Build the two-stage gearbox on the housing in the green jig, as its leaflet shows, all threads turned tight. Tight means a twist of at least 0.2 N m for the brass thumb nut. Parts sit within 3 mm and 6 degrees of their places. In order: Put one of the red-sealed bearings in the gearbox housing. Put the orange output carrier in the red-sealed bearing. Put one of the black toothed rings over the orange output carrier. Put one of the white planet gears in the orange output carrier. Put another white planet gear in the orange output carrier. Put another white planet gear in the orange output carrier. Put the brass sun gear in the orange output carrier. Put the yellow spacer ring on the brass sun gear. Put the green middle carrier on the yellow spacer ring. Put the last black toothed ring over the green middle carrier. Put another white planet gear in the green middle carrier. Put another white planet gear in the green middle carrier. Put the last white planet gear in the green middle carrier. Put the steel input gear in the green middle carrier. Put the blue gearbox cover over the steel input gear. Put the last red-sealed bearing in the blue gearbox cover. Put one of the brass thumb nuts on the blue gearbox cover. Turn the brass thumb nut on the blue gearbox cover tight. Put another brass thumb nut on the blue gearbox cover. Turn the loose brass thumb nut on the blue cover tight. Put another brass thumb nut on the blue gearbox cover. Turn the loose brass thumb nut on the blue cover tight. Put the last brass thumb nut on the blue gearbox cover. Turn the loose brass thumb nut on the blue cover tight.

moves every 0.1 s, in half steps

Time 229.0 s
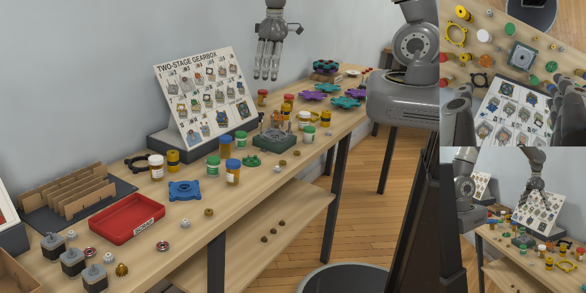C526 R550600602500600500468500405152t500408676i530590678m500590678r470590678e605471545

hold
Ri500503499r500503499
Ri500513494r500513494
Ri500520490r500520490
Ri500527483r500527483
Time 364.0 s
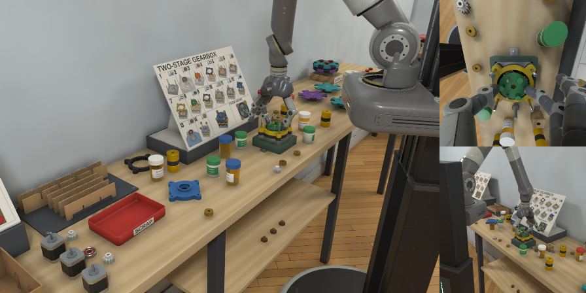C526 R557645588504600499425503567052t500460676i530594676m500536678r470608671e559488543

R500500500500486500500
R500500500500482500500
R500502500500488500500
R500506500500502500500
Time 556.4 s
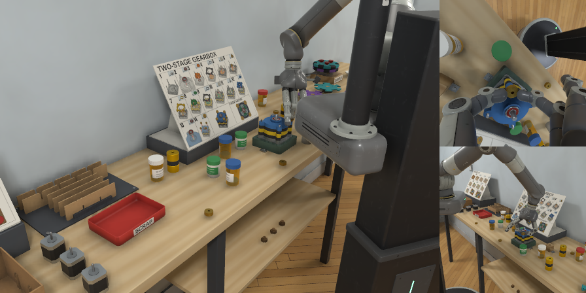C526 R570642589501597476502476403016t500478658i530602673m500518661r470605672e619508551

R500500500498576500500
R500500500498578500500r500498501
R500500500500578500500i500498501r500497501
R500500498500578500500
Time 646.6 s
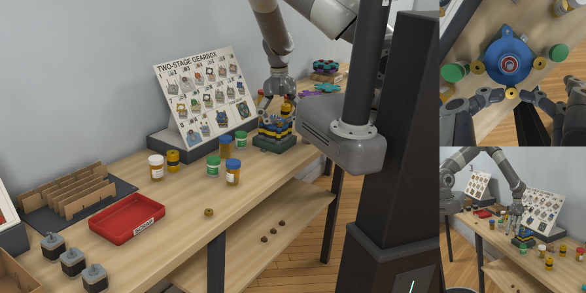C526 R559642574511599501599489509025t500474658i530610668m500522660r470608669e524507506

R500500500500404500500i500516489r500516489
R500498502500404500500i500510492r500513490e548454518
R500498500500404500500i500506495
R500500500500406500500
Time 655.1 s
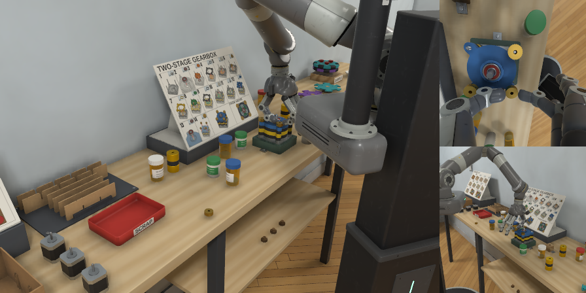C526 R558642574508599495584490446023t500474658i530595676m500521660r470596676e518516505

R500498500500404498500t500501500i500510495m500502500r500510495
R500498502500404498500t500501500i500519489r500519489
R500500502500402500500i500520488r500519488
R502500500500402500500t500501500i500518488r500516489
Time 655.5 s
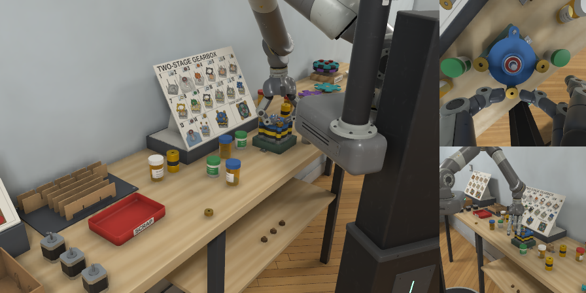C526 R558642574510599502598489518025t500474658i530611667m500522660r470612667e525505507

R500498500500404500500i500511492r500511491
R500498500500404500500i500506495r500507494e555452520
R500500500500408500500i500503497r500504497
R500500500500422500500r500503498
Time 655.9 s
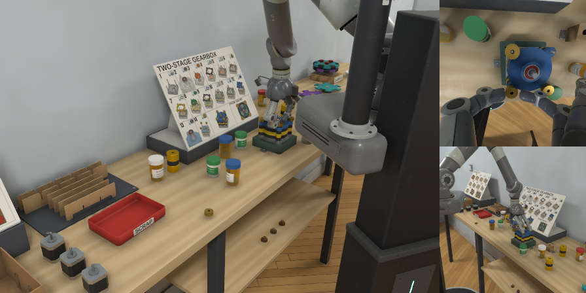C526 R558642575507599508560489580024t500475658i530622659m500522660r470623658e537494512

R500498500500442500500
R500498500500470500500i500501499
hold
hold
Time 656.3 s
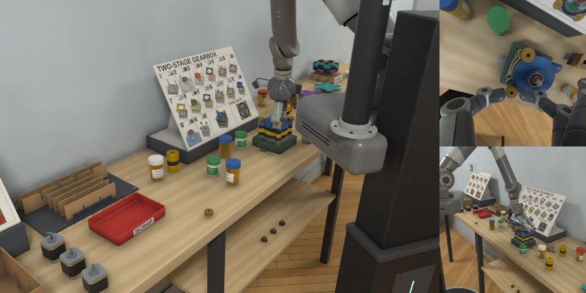C526 R558642575504599510535489593024t500475658i530624657m500522660r470624657e544491514

hold
Rt500504500m500495500
R500500500t500505500i500501500
Rt500501500m500495500
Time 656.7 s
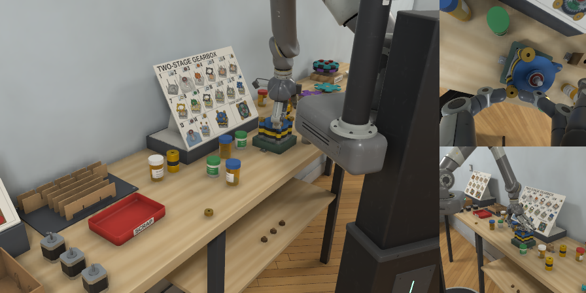C526 R558642575504599510536489593019t500477658i530624657m500519660r470624657e544491514

Rt500499500m500495500
Rt500500499i500499501m500498498
Rt500503498i500495504m500496497r500496503
Rt500504498i500493506r500493506
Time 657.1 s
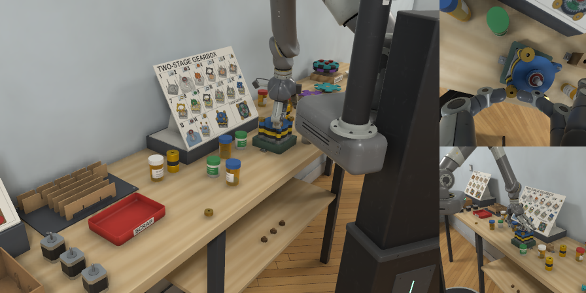C526 R558642575504599510536489593018t500476658i530623658m500517660r470623658e544491514

R500500500500506500500i500492506m500496498r500492506
R500500500500514500500t500504499i500492506m500495498r500492506
R500500500500534500500t500505498i500492506m500494497r500492506
R500500500500556500500i500492505m500493497r500492505
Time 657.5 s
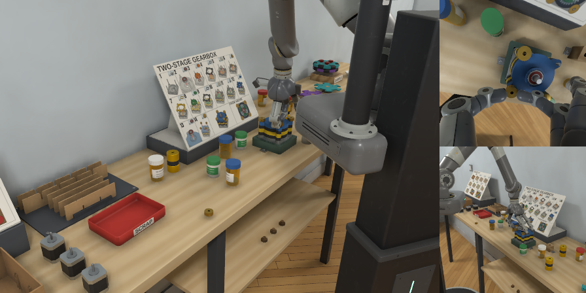C526 R558642575506599509549489587017t500477658i530613666m500517660r470614666e541492513

R500502500500582500500t500505498i500492505r500492505
R500502500500600500500i500492505m500492497r500492505
R500502500500608500500i500492505r500492505e432560472
R502502500500608500500i500492505r500492505
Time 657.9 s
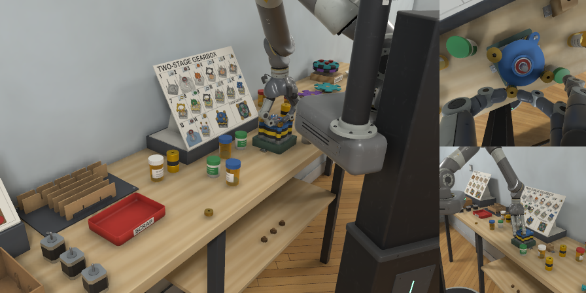C526 R558642574510599503594490533017t500477658i530604672m500517660r470604672e527503507

R500502500502608500500i500493503r500493503
R500502500502608500500
R500502500500610500500i500497501r500497501
R500502500500606500500i500498501r500498501
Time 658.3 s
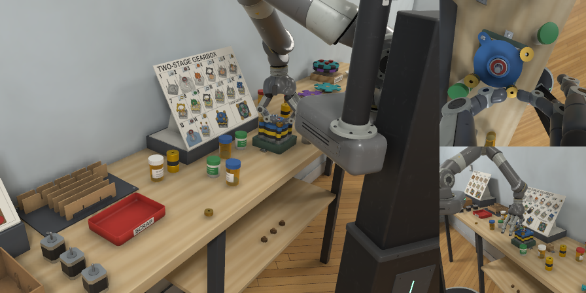C526 R558642574509599495587489451017t500477658i530596675m500517660r470596675e518515505

R500502500500588500500
R500502500500564502500e487532505
R500502500500534502500
R500502500500510500500
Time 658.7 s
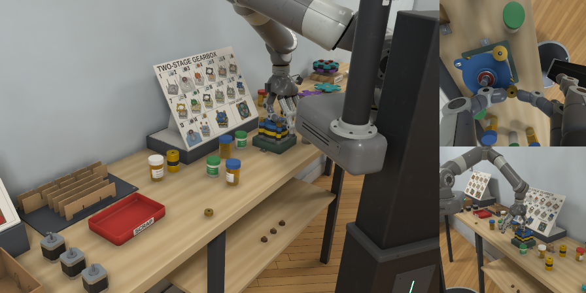C526 R558642574505600492552490415016t500477658i530595676m500517660r470595676e515522505

hold
hold
R500502500500496500500t500503499m500496498
R500502500500492500500t500499500m500499500
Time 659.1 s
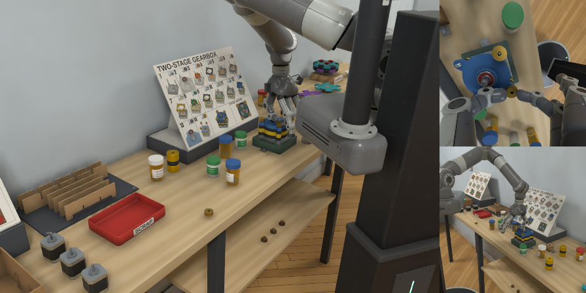C526 R558642574506599492553490416017t500477658i530595676m500517660r470595676e515522505

R500502500500484500500t500498500m500501500
R502502500500472500500t500497500m500503500
R502502500500442500500t500496500m500504500
R500502500498414500500
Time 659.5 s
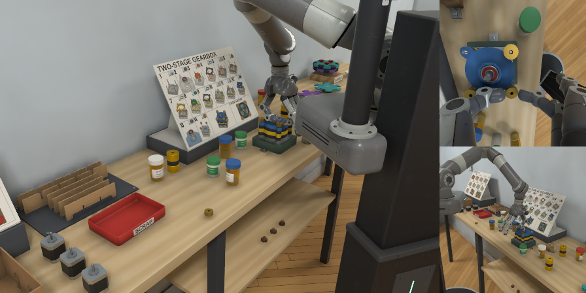C526 R558642574508599494578490438023t500474658i530595676m500520660r470595676e516519505

R500498500500404500500
R502498500500402500500t500501500i500514492m500502500r500514492
R502498500500404500500i500517491r500517491
R500500502500404500500i500517490r500517490
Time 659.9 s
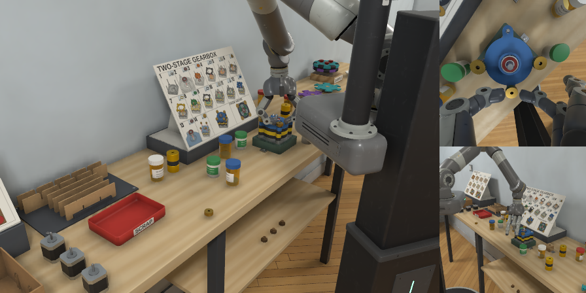C526 R558642574510599501599490509025t500474658i530609669m500523660r470609669e523508506

R500500500500404500500t500501500i500514490r500515490e538454509
R500498500502404500500i500513490r500513490
R500498500502404500500
R500500500500406500500r500505496
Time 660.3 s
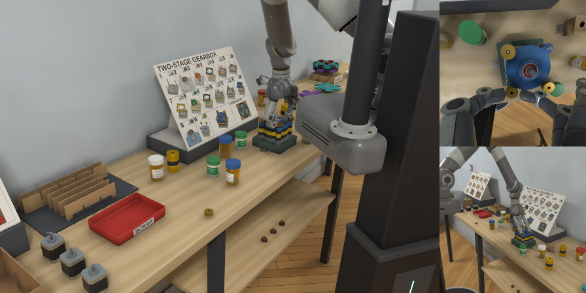C526 R558642575507599508566489574025t500475658i530623658m500523660r470623659e534497510

R500500500500422500500i500502498
R500498500500444500500r500501499
R500498500500470500500i500501499
hold
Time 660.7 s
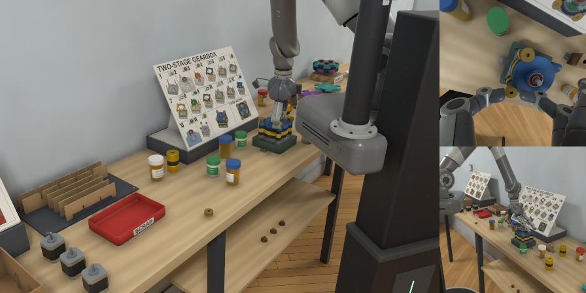C526 R558642575504599510536489593025t500475658i530624657m500523660r470624657e543491514

R500502500500500500500
hold
Rt500504500m500495499
Rt500505500
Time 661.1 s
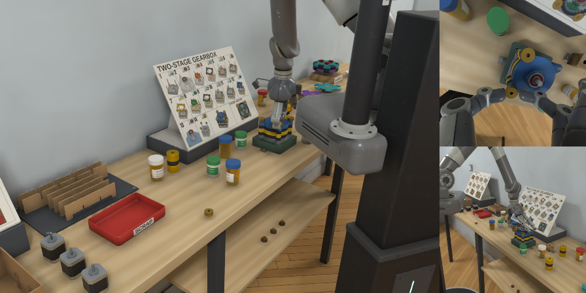C526 R558642575504599510536489593021t500476658i530624657m500521660r470624657e544491514

Rt500500501m500495500
Rt500499500m500495500
Rt500500499m500499500
Rt500503498i500498502m500498498r500498502
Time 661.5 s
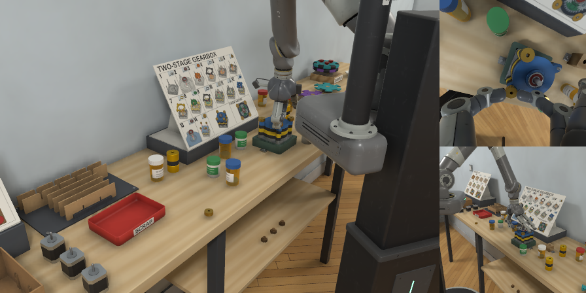C526 R558642575504599510536489593018t500476658i530624657m500517660r470624657e543491514

Rt500504498i500494505m500497498r500493506
R500500500500506500500t500504499i500493506m500496498r500493506
R500500500498514500500i500492506r500493506
R502500500500534500500t500504499i500492506r500494505
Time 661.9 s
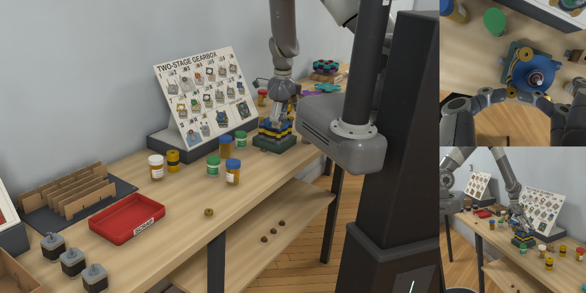C526 R558642575505599509544490589017t500477658i530616664m500517660r470617663e542492514

R502500500500558500500i500492506m500494498r500495504
R500500500500582500500t500505498i500492505m500494497
R500502500500600500500t500505498i500492505m500493497r500497502
R500502500500608500500t500506498i500492505m500492497r500496502e430562472
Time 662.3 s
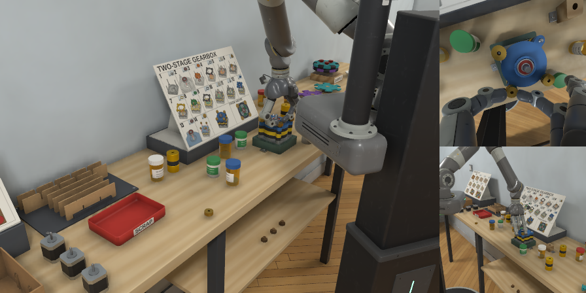C526 R558642574509599504590490543017t500477658i530606670m500517660r470612668e531499509

R500502500500608500500i500492505r500496502
R500502500500608500500i500492504r500494504
R500502500500608500500i500494503m500492496r500492505
R502502500500608500500
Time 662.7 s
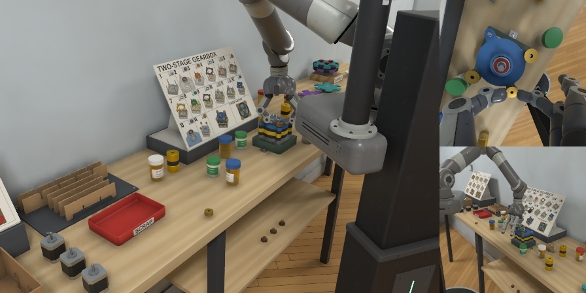C526 R558642574509599496592490461016t500478658i530598675m500517660r470604672e519512505

R502502500500606500500i500496502r500496502
R502502500500588500500i500497501r500498501
R502502500500564500500r500498501e484534501
R502502500500534500500
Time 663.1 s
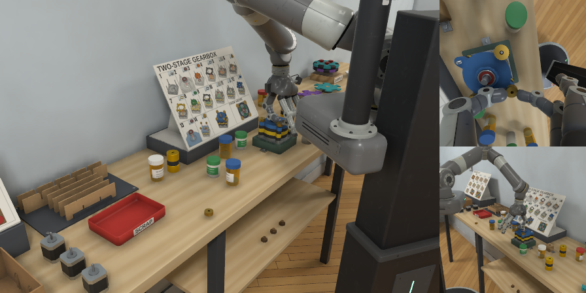C526 R558642574506599492554490416016t500478658i530594676m500517660r470601674e515521505

R502502500500510500500
Rr500498501
hold
Rt500504498m500494497
Rt500501499m500498499r500501500
R502502500500494500500t500499500m500501500
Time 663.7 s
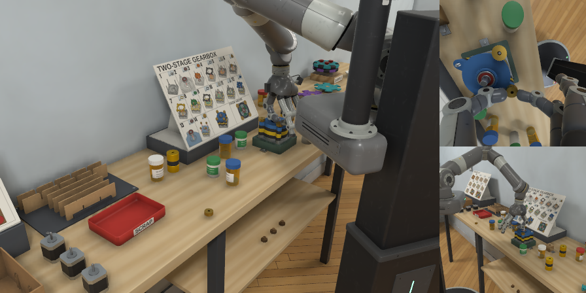C526 R558642574505599492552490415017t500477658i530594676m500517660r470599675e514522505

R502502500500484500500t500498500m500502500
R502502500500472500500t500496500m500504500
R502502500500444500500
R500500500500416500500t500497500
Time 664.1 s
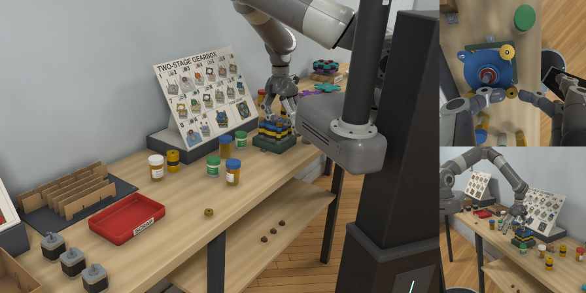C526 R558642574507599493572490431023t500474658i530594676m500521660r470600675e516519505

R500498500500404500500
R500500500500402498500t500501500i500511494m500502500r500509494
R500500500500404498500i500517491m500501500r500515490
R500498500500404500500t500502500i500517490r500516489
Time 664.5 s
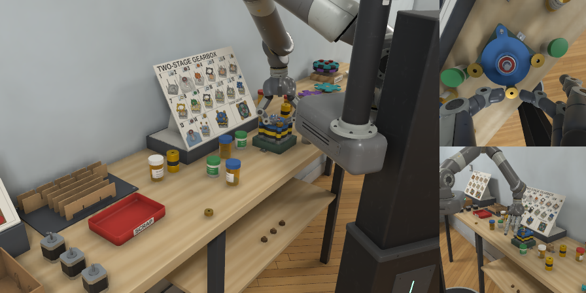C526 R558642574511599500599489499025t500474658i530604672m500522660r470608670e522509506

R500498500500404500500i500515490r500513490
R500500502500402500500i500513491r500510492e548452516
R500500500500402500500i500509493r500507494
R500500500500406500500i500506495
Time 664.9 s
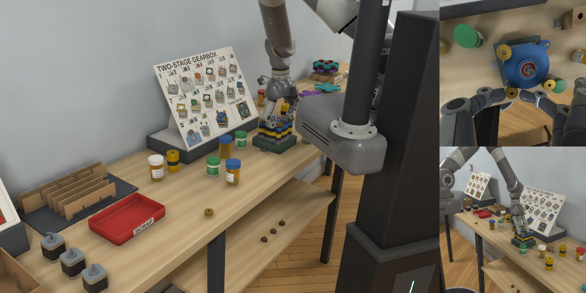C526 R558643575509599506579489561024t500475658i530621660m500522660r470621660e533497510

R500498500500424500500r500502498
R500498500500444500500i500505496
R500498500500470500500
R500500500
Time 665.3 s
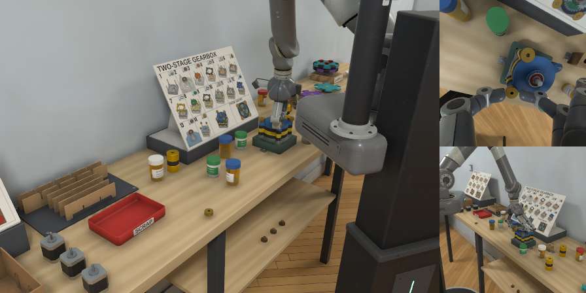C526 R558642575504599510536489593024t500475658i530624658m500522660r470624657e543491514

Ri500501499
Rr500501500
R500500500500500500500t500504500m500496500
Rt500505500m500495500
Rt500500499m500495500
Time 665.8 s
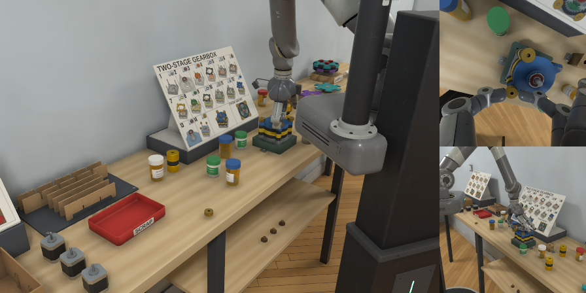C526 R558642575504599510536489593019t500477658i530624657m500519660r470625657e543491514

Rt500499500m500495500
Rt500501499m500498499
Rt500504498i500497503m500496497r500496504
Ri500494505r500493506
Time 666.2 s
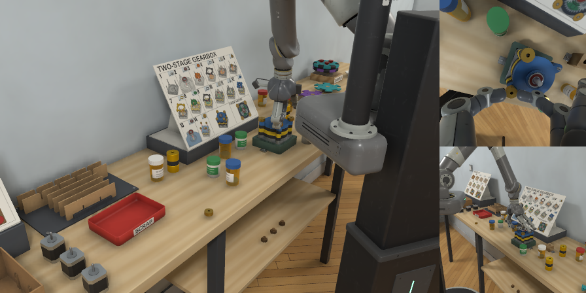C526 R558642575504599510536489593018t500476658i530624658m500517660r470624658e543491514

R502500500500506500500t500505498i500493506m500496498r500493506
R502500500500516500500t500504499i500494505r500494505
R502500500500534500500i500494505m500495498r500494504
R500500500500556500500i500495504m500494498r500495504
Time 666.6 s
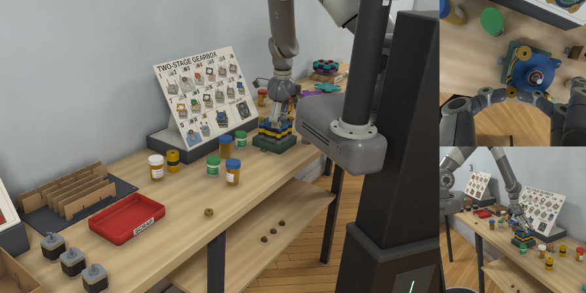C526 R558642575505599510544489589017t500477658i530617664m500517660r470617664e540493513

R500502500500582500500t500505498i500496503m500493497r500494504
R500502500500600500500t500506498i500496503r500493505e429554470
R500502500500608500500
R500502500500610500500i500497502m500492497r500494504
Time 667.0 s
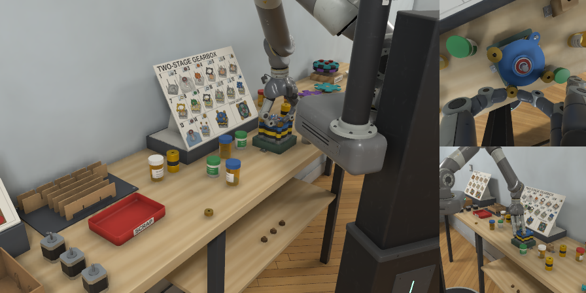C526 R558642574510599504590489543017t500478658i530612668m500518660r470609669e526503507

R502502500500610500500
R502502500500608500500i500498501m500492496
R502502500500608500500i500497502e465558496
R502502500500606500500i500496502
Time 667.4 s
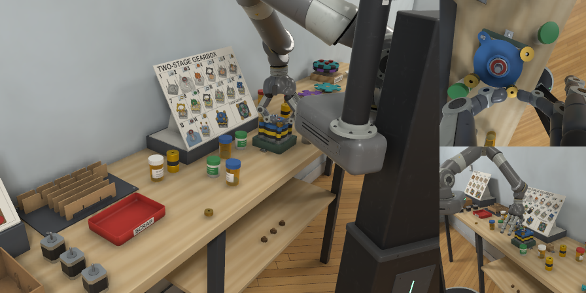C526 R558642574509599495587489452016t500478658i530608670m500517660r470605672e517516505

R502502500500588500500
R502502500500564500500i500497502
R502502500500534500500i500495502
R502502500500510500500
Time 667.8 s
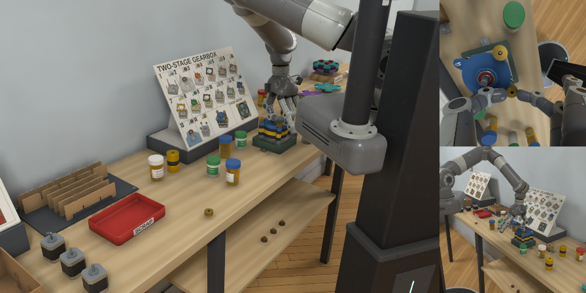C526 R558642574506599491553490416016t500478658i530603673m500517660r470604672e514522505

hold
Ri500495502
Rt500504498i500496502m500494497
R502502500500498500500t500501499i500499500m500498499
R502502500500494500500t500499500i500503499m500501500
